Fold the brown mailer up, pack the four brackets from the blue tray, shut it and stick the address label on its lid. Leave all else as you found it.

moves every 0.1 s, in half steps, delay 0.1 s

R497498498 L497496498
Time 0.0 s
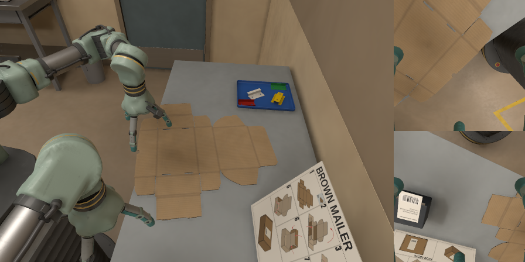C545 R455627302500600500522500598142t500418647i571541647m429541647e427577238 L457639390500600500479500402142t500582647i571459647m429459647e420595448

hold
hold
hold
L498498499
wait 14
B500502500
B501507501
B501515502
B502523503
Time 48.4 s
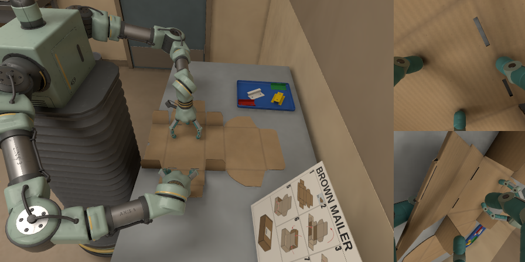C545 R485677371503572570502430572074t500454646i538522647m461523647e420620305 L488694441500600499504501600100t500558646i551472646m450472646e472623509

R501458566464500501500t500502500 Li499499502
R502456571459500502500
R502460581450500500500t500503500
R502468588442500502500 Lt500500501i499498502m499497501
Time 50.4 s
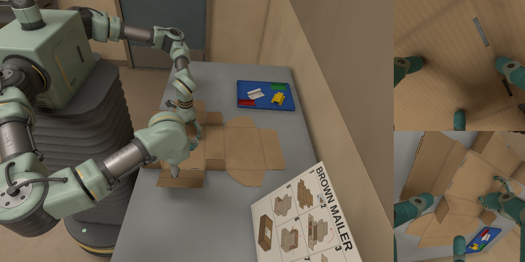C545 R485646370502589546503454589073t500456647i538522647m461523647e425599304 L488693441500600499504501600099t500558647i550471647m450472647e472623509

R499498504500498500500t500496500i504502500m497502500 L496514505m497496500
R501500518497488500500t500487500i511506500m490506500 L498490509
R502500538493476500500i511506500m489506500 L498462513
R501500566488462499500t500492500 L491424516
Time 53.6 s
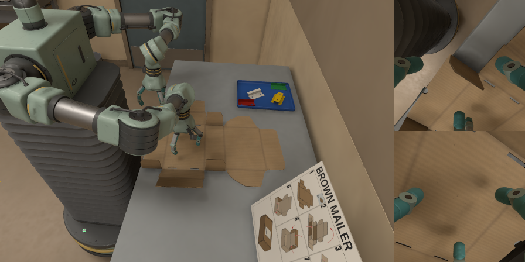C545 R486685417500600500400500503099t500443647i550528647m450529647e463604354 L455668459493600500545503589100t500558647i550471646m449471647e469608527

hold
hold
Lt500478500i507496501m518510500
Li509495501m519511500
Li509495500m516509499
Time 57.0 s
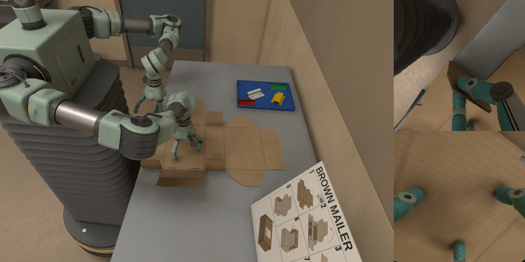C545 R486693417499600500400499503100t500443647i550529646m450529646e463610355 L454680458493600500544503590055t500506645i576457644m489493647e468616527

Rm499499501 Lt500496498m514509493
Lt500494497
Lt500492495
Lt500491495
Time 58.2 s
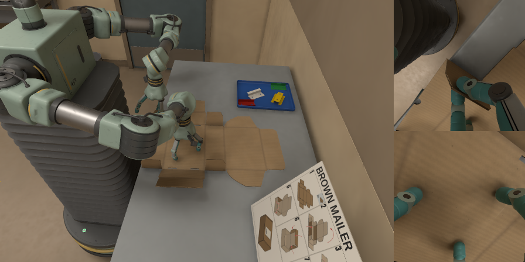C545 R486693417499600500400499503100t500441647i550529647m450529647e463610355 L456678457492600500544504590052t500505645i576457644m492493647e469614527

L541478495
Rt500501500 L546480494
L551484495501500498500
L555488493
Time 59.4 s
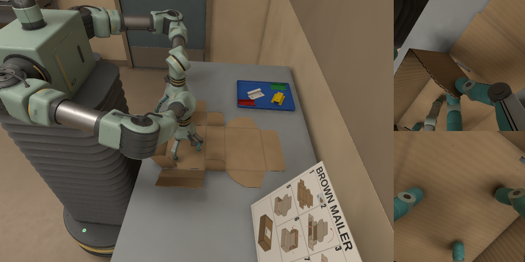C545 R486693417499600500400499504099t500442646i550529647m449528647e463610355 L480678455493600500544503590051t500503644i576457644m498489646e471610523

Ri500501500m499503500 L534540498
L528542499
Rm500504500 L522540501
Rm500504501 L513534499
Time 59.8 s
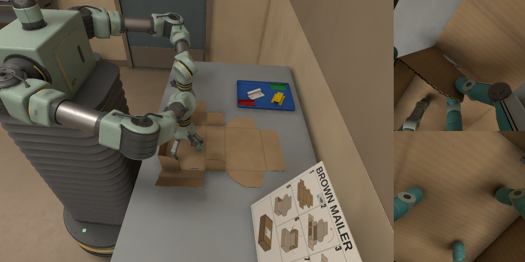C545 R487694417499600500400499504100t500442646i550529646m449528646e463610355 L485684455493600500544503590051t500503644i576456644m498490645e471613521

Ri500501501
L492502501
L480484503t500502500
Ri500500502 L465468504t500503501i500500501
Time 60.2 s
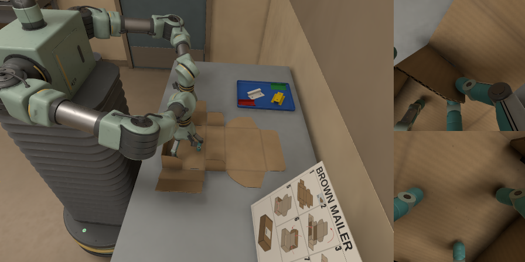C545 R487694417499600500400499504100t500442646i550530646m450529646e463610355 L486685455493600500544503590052t500505645i576456644m498491645e471613521

R492516497500498497500m500504501 L450456503
L442456505t500497499
L442462505t500493498i499500500
R494518495 L458474504t500489496
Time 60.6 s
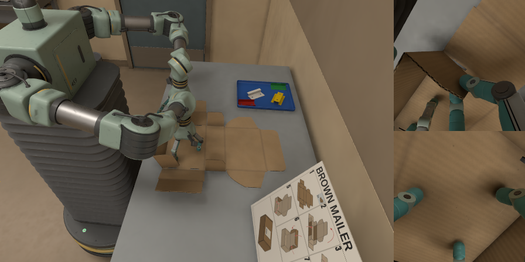C545 R487693417500600500400500503100t500442646i550530647m450528647e463610355 L478678456493600500544503590053t500509647i576456644m498494645e471610524

Ri500500501
hold
hold
Rm500505500
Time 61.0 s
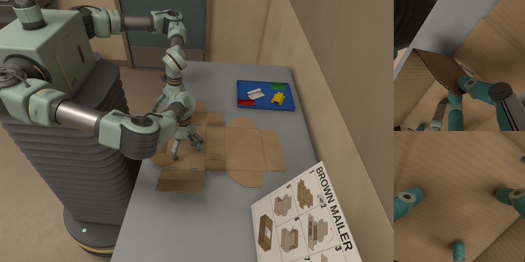C545 R487693417499600500400499503100t500442646i550530647m450529647e463610355 L475677456493600500544503590052t500507647i576456644m498492646e470609525

Ri501499501
Lt500512499i512493492m491495500
Lt500511498i519489486
Lt500511498i518490486m491495500
Lt500515499i512493489m490496499
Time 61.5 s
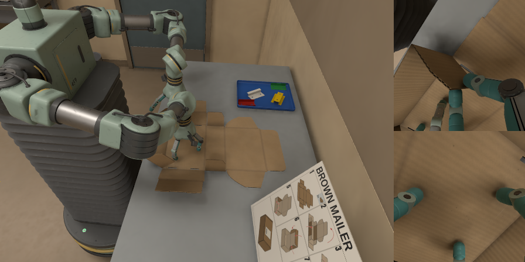C545 R487693417499600500400499503100t500442646i550530647m450529646e463610355 L475676456493600500544503590077t500517645i592447633m490488645e471609525

Lt500520501m488497500
Ri500498501 Lt500515502i502499497m485496501
Rm500505501 Lm485495502
hold
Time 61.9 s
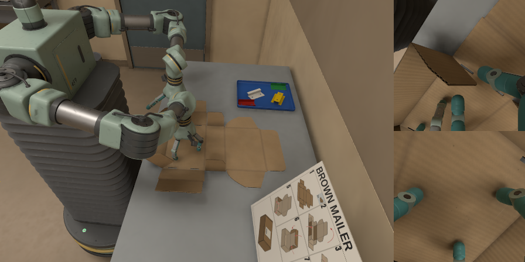C545 R487693417499600500400499503100t500442646i550530647m450529646e463610355 L475676456493600500544503590102t500536646i597444628m475484646e471609525

Rm500506501
hold
Lm499500500
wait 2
Ri501497501 L498472499
Rm499506500 L498448499
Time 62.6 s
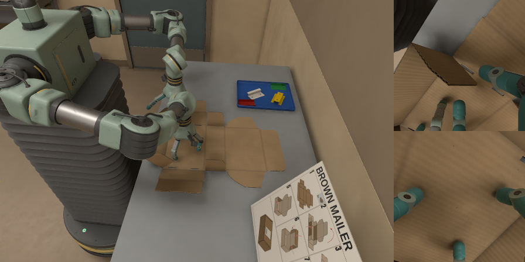C545 R487693417499600500400499504100t500442646i550530647m450529647e463610355 L475676456493600500544503590106t500536646i596444628m469482646e471609525

L498434499
L504442498
L524456498500500497500
L555470496500500493500
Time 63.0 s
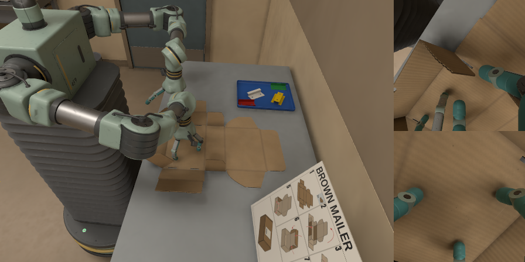C545 R487693417499600500400499504100t500442646i550529647m450529647e463610355 L475667456493600500544503590106t500536646i596444628m469482646e471603525

L591480495500500490500
L614488494501500488500
L621494495
L615498495
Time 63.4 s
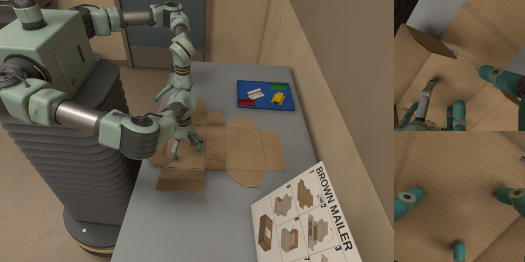C545 R487693417499600500400499504100t500442646i550529646m450529647e463610355 L490664455498600500544501590106t500536646i596444628m469482646e473600522

L607504499500500497500
L603508501
L600514502
L594518504
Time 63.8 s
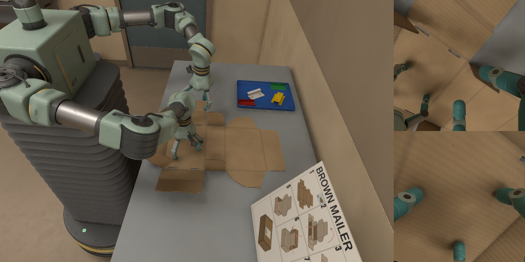C545 R487693417499600500400499504100t500442646i550529647m450529647e463610355 L508665455499600500544501590106t500536646i596444628m469482646e475599515

L566514501
hold
hold
Ri501497501 L500498500
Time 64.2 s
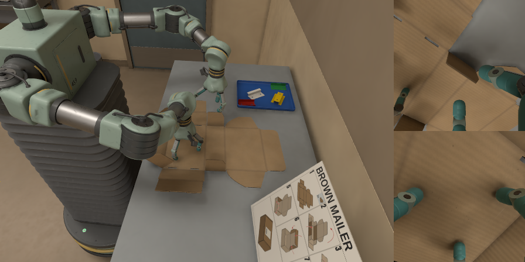C545 R487693417499600500400499504100t500442646i550529646m450529647e463610355 L518668455499600500544501590106t500536646i596444628m469482646e476600511

hold
hold
L505514496
Rm500505500 L512530497
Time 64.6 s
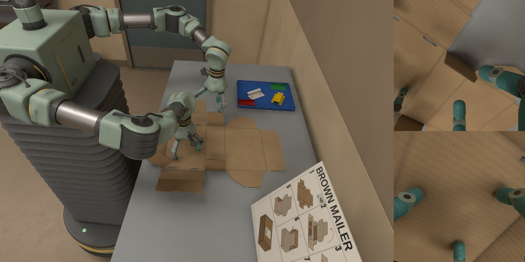C545 R487693417499600500400499504100t500442646i550529646m450529647e463610355 L518668456500600500544500590106t500536646i596444628m469482646e476600511

L516544495500502500500
Ri500497501 L518548496
L518548496
L517546497501502498500
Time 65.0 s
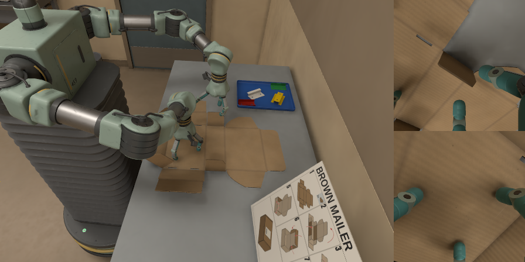C545 R486693417499600500400499504100t500442646i550529646m450529646e463610355 L521674455499600500545501589106t500536646i596444628m469482646e476605508

L511532496
L505516496
hold
Rm500504501
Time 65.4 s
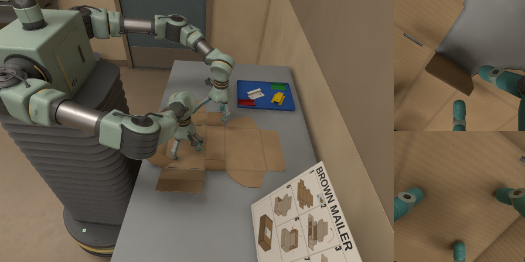C545 R486693417499600500400499504100t500442646i550529646m450529646e463610355 L523680455500600500545500589106t500536646i596444628m469482646e476608506

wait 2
Lt500484501m509505502
Lt500487503
Lt500485502m509506502
Lt500482497m512507499
